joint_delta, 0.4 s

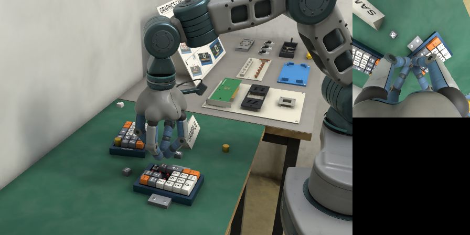R joints 109 -117 29 83 1 68 -63, 441 -97 66, 0 -1 -100, 34 94 0, 11, tips 0 -15 156, 15 0 157, 0 15 156, -16 0 156. Torso joints 528. Base. Camera 405 638 530, 0 -89 -46, -100 -1 1

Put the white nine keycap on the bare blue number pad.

R462487467573486462572489t500506498i490500495m500490495r509500496 B500500500
